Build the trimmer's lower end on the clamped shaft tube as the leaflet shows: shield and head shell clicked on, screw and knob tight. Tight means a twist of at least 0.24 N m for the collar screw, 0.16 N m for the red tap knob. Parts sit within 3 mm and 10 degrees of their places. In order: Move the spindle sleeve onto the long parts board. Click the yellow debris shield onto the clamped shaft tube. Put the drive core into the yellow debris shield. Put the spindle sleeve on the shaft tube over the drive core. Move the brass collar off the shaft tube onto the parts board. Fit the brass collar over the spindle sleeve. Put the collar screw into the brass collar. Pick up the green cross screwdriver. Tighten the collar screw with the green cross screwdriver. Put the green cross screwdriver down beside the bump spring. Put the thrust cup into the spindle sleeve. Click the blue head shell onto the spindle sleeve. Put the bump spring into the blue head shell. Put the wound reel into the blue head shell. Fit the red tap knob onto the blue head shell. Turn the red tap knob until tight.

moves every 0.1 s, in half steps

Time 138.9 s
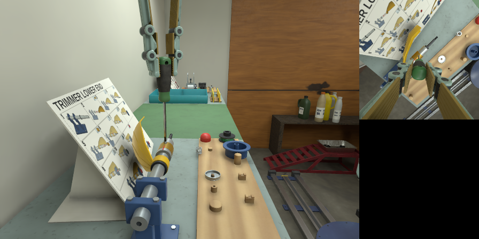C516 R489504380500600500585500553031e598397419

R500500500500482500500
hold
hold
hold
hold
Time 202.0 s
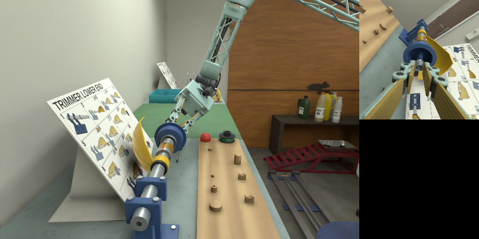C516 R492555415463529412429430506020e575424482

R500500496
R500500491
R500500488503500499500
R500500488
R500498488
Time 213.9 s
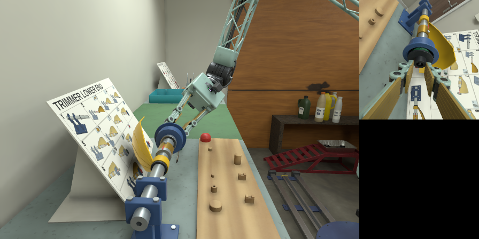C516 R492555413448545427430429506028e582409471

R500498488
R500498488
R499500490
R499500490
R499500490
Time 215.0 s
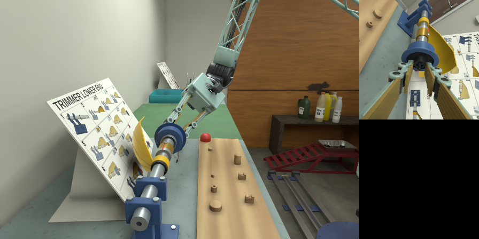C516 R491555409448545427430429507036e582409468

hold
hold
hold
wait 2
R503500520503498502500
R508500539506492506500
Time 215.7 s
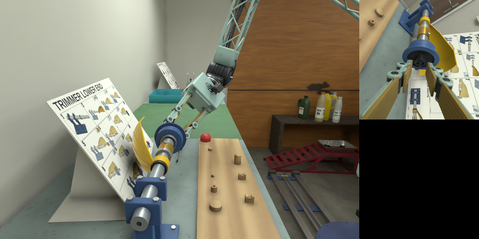C516 R492555412449545427431428504035e582409469

R514500549515482513500
R518502545527470522500
R520500541531462527500
R520502539533460528503
R520504534533458528500
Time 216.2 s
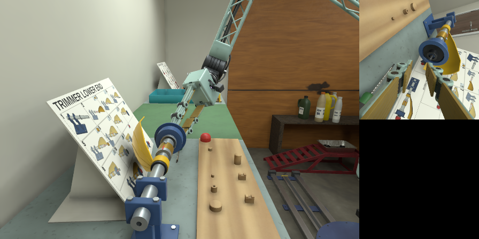C516 R496556423459552425450418470035e585406478

R520500530534456529507
R517502528533456528500
R516500525530456528503
R515502527531456527500
R516502525531456527503
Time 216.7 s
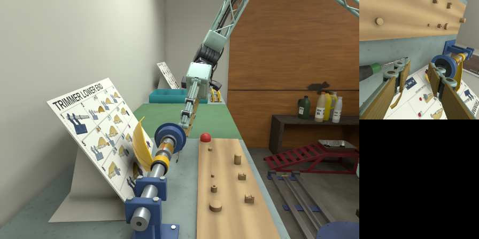C516 R502556432474566429499427432048e588403481

R517500523531456527500
R515502522531454527503
R515500522529452526500
R515502522528452523503
R515500522528452523500
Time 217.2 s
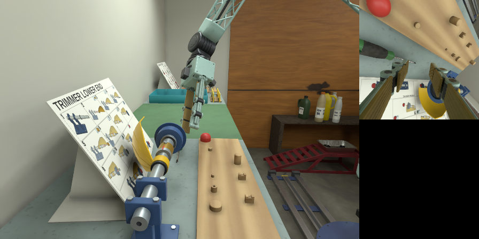C516 R506556438485578440549453427054e591398479

R514500519528452523503
R514500519528452520500
R514500519528450520500
R515502522529448518500
R515502522527448517505
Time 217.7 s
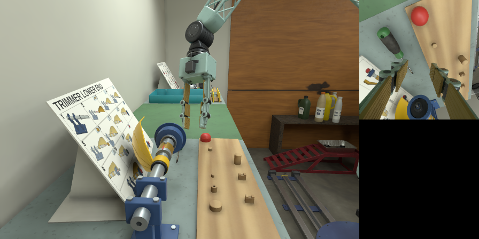C516 R510557445493589456586483452060e595394474

R515500522525448516500
R518500521526448515503
R517502523527448513500
R517502523525446512503
R519502524526444510500
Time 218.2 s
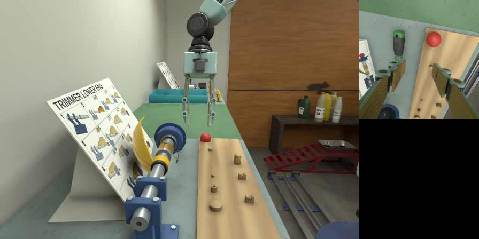C516 R515557452497597474600503501068e598390469

R519502527525446509503
R521502528524446507500
R522504531525444505500
R522510531523444504500
R523516533521450500500
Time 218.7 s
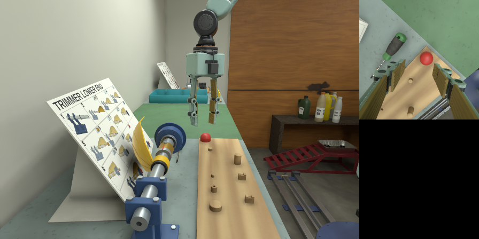C516 R519558459498600492587505548071e600387464

R518524526516464500500
R511530513510478499500
R504524505506490497500
hold
hold
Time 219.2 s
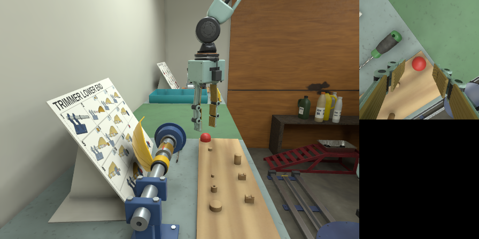C516 R522563463500600500576500565071e598389462

hold
R501514498
R501528498
R501538498
R503538499499500502492
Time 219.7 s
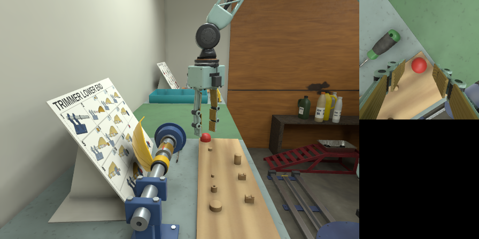C516 R522569463500600500576500565071e595392462

R503534499
R500526500500500500484
R500516500
R500510500
hold
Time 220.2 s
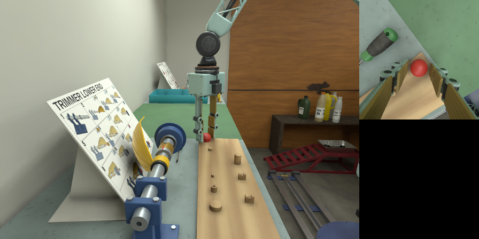C516 R522575463500600500576500565055e592395462

hold
hold
R500500500500500500475
R500502500
hold
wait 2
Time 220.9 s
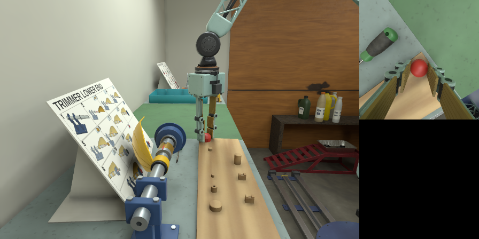C516 R522575463500600500576500565041e592396462

hold
hold
hold
R493482492496496507500
R486466483489488515500
R483466477486484517500
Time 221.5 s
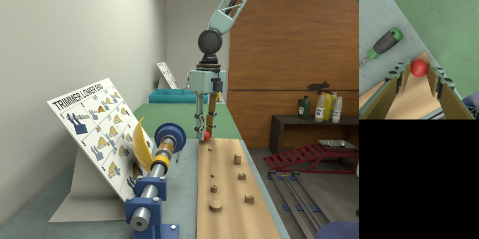C516 R521573462497600498574504567040e595392462

R480480475481484517500
R480486475480482519500
R483486481482484520500
R485490482483486518500
R485492482484486516500
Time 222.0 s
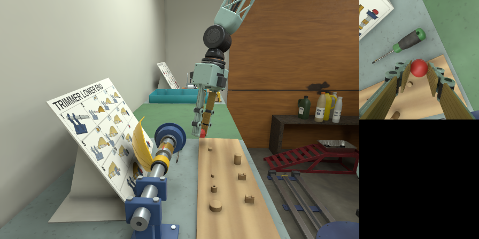C516 R516567455480596481559527576040e599388467

R485492485484484516500
R487492486484484516500
R485494485484486516500
R485494482483486518500
R485492482482482520500
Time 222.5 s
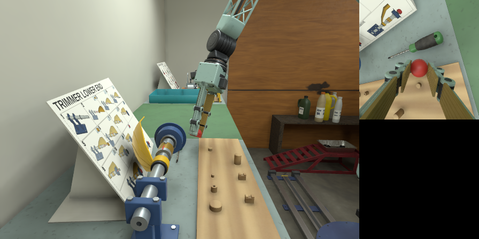C516 R513566450471589465543545578040e598390473

R483492481478480522500
R480492478476478526500
R479490477474474529500
R474488472470470533500
R474486469465468538500
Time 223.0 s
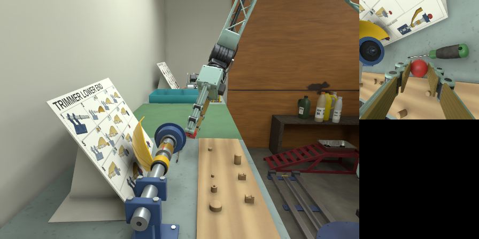C516 R508563444463574444516564575040e592398483

R472488468461466540500
R472486468461464540500
R471486465461464540500
R472486464461466540500
R471486461461468540500
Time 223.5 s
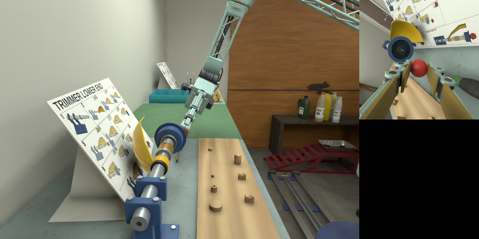C516 R500559434469536412464581546040e578423495

R472488459461468540500
R470486456462468539500
R472488452467472534500
R481492453475480525500
R489494462482492515500
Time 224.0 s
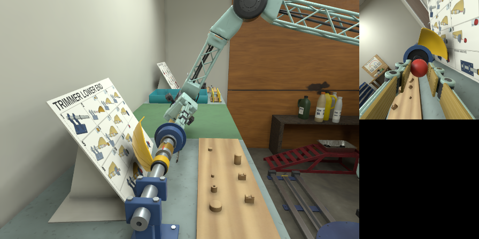C516 R492556421492504400432573509040e564454492

R495498481489500508500
R500500496
hold
hold
R499500497
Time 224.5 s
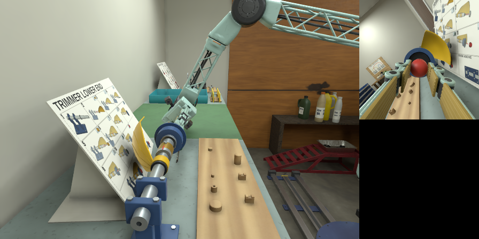C516 R492556419491499400429571505040e563458490

R499500493
R499500490
R497500489
R497500489
R500500488
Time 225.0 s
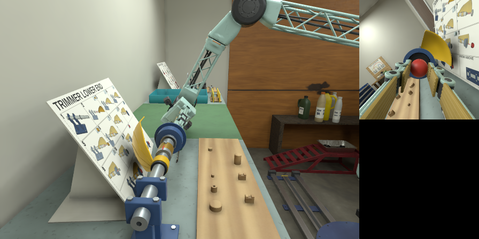C516 R491556417492499400429571505040e562458489

R500500488
R500500488
R500500488
R500498488
R499500490
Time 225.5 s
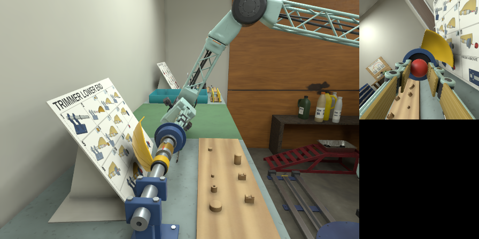C516 R491556413492499400429571505040e562458486

R499500493
hold
hold
R500500496498500467500
R498500495494498433500
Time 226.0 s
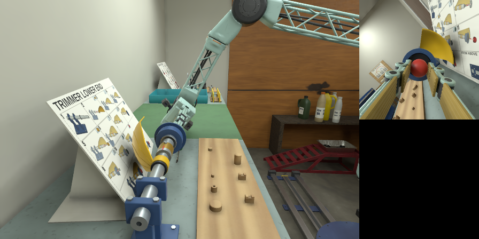C516 R491556413492499400437578505040e562457486

R498500495494498421500
R498500495492500420500
R500500496492500420500
R500500496494500421500
R498500495494500421500
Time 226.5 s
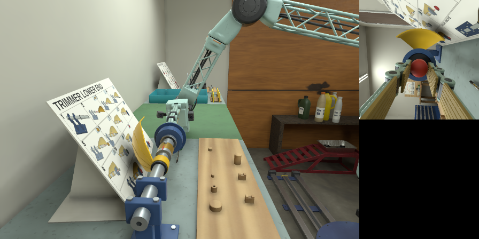C516 R491556413492500400515599498040e562457486

R499500493492500420500
R498500495492500420500
R498500495492500420500
R498500495492500420500
R499500493491500422500
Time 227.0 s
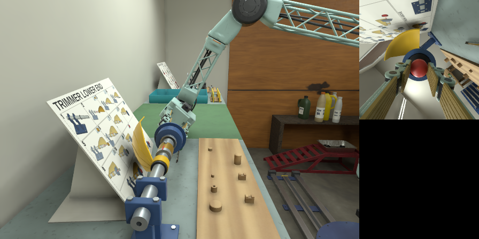C516 R491556413492500400580560494040e562457486

R499500493493500423500
R501500494492500420500
R500500496492500420500
R498500495492500420500
R498500495492500420500
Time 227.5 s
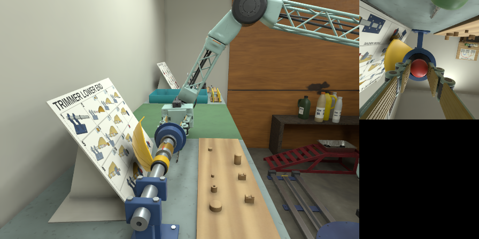C516 R491556413492499400600496492040e562458486

R499500493494500421500
R501500494494502421500
R501500494494502421500
R498500495492500420500
R498500495492500420500
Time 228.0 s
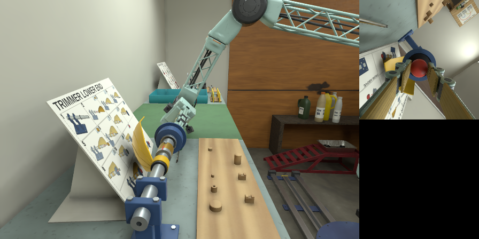C516 R491556413492499400569428495040e562457486

R498500495494500421500
R501500494494502421500
R498500495492500420500
R498502495492500420500
R498500495494500421500
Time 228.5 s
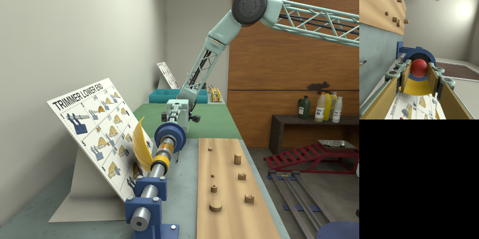C516 R491556413493499400500400501040e562458486

R501500494494500421500
R501500494494500421500
R498500495494500421500
R498500495493500423500
R498500495495500447500
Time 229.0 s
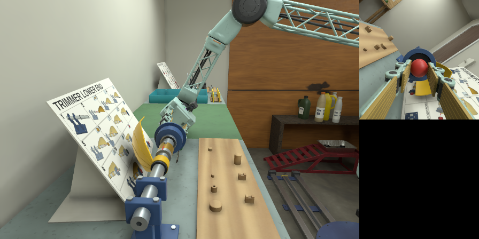C516 R491555413492499400432427506040e562457486

R501500494498500478500
hold
hold
R500500500
hold
hold
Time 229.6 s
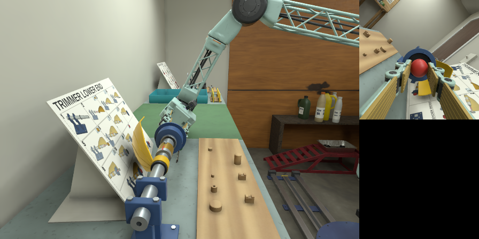C516 R491555413492499400425434506040e562457486

hold
R500500500
hold
hold
hold
hold
R500500500500500500512
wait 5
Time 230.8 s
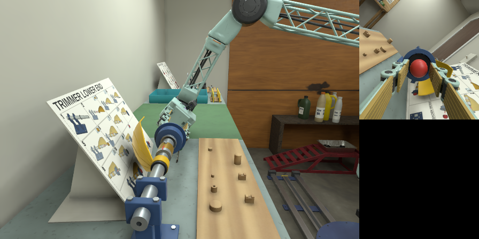C516 R491556413492499400425434506053e562457486

R500500500501500514500
R499500497504500546500
R500502496507502570500
R500502496507502577500
R500500500506500579500
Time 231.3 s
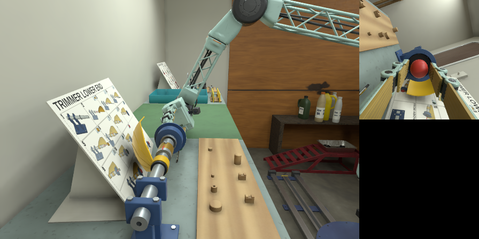C516 R491556412492499400463407504053e562457486

R499500502508500580500
R500500500508500580500
R500500500508500580500
R500500500506500579500
R500500500505500581500
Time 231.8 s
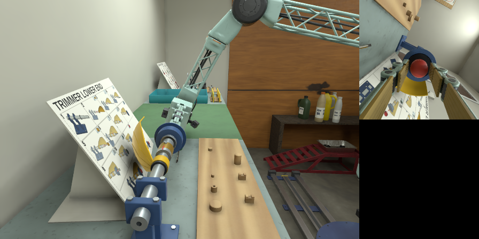C516 R491556412492500400532405498053e562457486

R500502500508502580500
R500500500508502580500
R500498500506500579500
R497500501506500579500
R500500500508500580500
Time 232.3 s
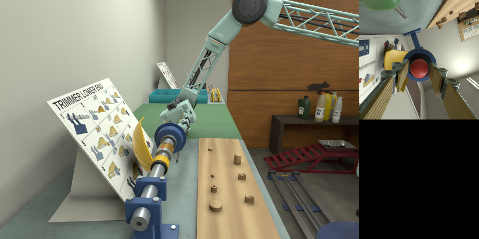C516 R491556412492499400592462493053e562458486

R500500500508500580500
R500500500506500579500
R500500500506500579500
R500500500506502579500
R500500500508502580500
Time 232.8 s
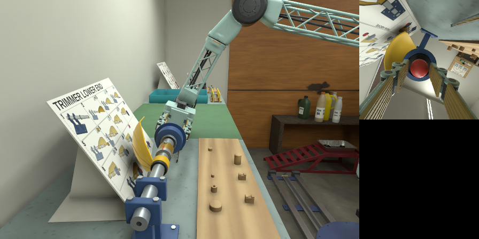C516 R491556412492499400592538492053e562458486

R500500500508500580500
R500500500508500580500
R500500500506500579500
R500498500506500579500
R500500500508500580500
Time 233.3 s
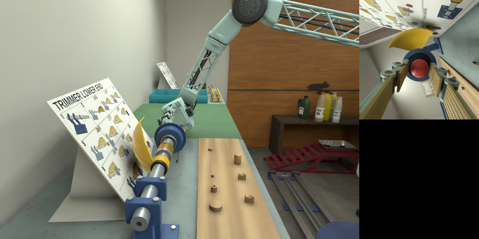C516 R491556412492499400538592496053e562458486

R500500500508502580500
R500500500506502579500
R500500500506500579500
R500500500508500580500
R500500500508500580500
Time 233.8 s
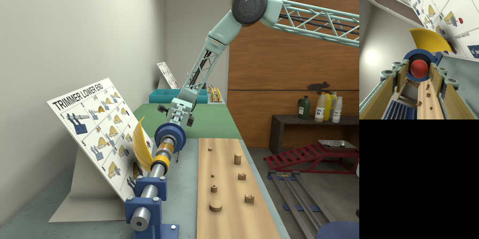C516 R491556412492499400469595501053e562458486

R500500500506500579500
R500500500507500570481
R500500500504502541500
hold
R500500500500500500500
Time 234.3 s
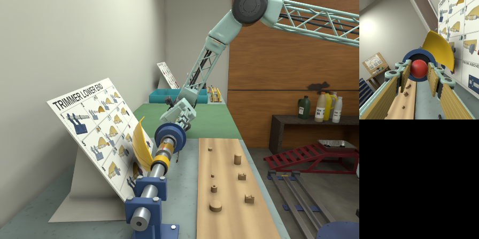C516 R491556412492499400422563506041e562458486

R500500500
hold
R500500500500500500492
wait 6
R501500498
hold
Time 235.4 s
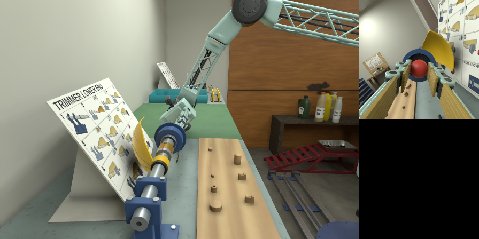C516 R491556412492499400423563506040e562458486

hold
R501500498497500464500
R501500498493498430500
R498500499494498421500
R498500499492498420500
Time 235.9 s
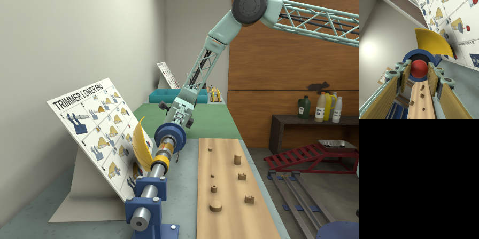C516 R491556412492499400462592502040e562458486

R501500498494500421500
R501500498495500440500
R501500498496500461500
R501500498496500470500
R501500498497500473500
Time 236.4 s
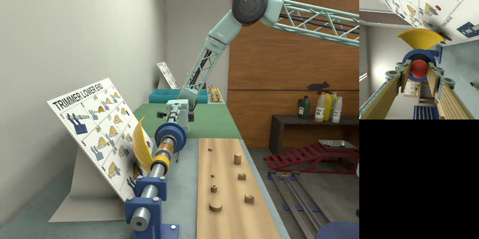C516 R491556412491499400508600498040e562457486

R499500497499500474500
R498500499498498476500
R498500499498500476500
R501500498497500473500
R501500498497500473500
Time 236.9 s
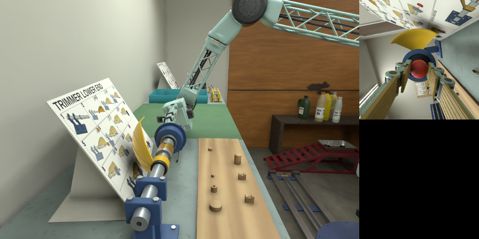C516 R491556412492499400531595497040e562458486

R501500498499500474500
R501500498498500476500
R501500498498500476500
R499500497497500473500
R499500497497500473500
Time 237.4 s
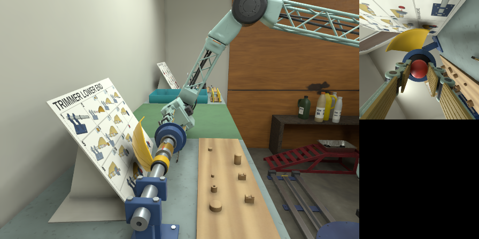C516 R491556412492499400556583495040e562458486

R501500498499500474500
R500500500499500474500
R499500497499500474500
R499500497497500473500
R499500497497500473500
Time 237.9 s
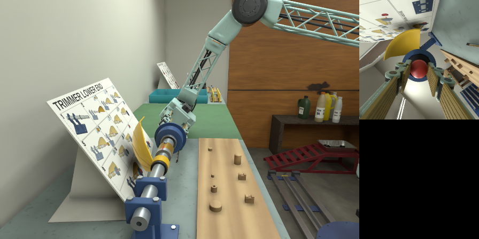C516 R491556412492499400575565493040e562458486

R501500498498500476500
R501500498498500476500
R501500498499500474500
R498500499499500474500
R498500499497500469500
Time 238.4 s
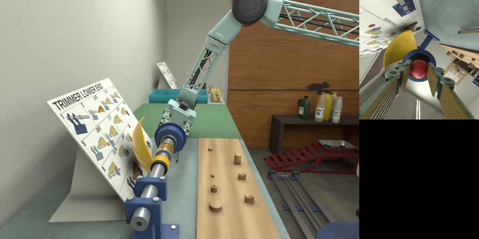C516 R491556412492499400588547493040e562458486

R499500497494500449500
R500500500502500513500
hold
hold
hold
R500500500500500500500
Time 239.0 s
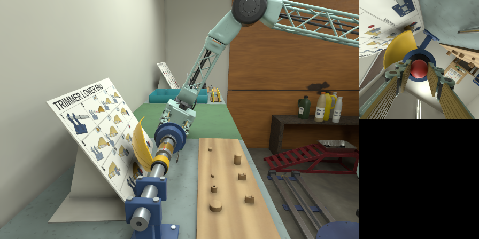C516 R491556412492499400589546493040e562458486

R500500500500500496500
R501500498499500486500
R501500498498500476500
R499500497499500474500
R499500497499500474500
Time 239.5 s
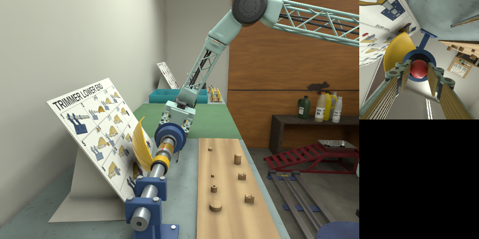C516 R491556412492499400595532492040e562458486

R499500497499500474500
R501500498498500476500
R501500498498500476500
R501500498499500474500
R499500497499500474500
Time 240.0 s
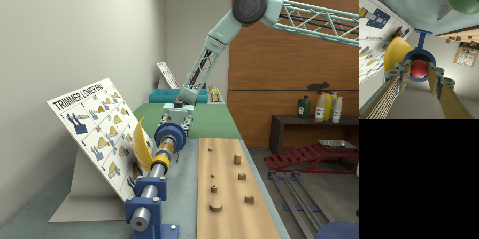C516 R491556412492500400600505492040e562458486

R499500497499500474500
R499500497499500474500
R499500497499500474500
R499502497499500474500
R499502497499500474500
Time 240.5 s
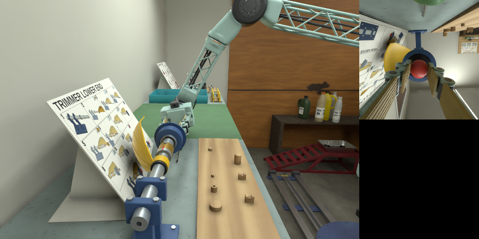C516 R491556412493499400598480493040e562458486

R501500498499502474500
R501500498500502479500
R499500497500500491500
hold
R499502497500500500500
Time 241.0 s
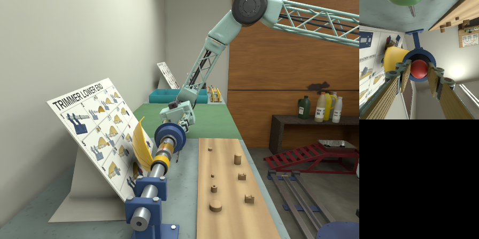C516 R491556412493499400595468493040e562458486

hold
R499500497500500484500
R499500497497500452500
R499500497495500431500
R501500498495500424500
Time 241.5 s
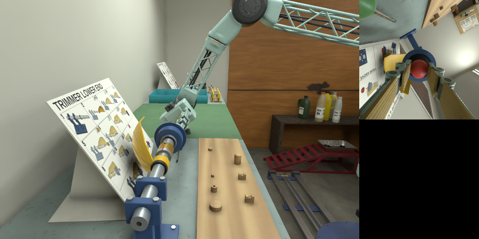C516 R491556412493499400575435495040e562458486

R499500497496500422500
R499500497496500422500
R499502497496500422500
R499502497496500422500
R499502497496500422500
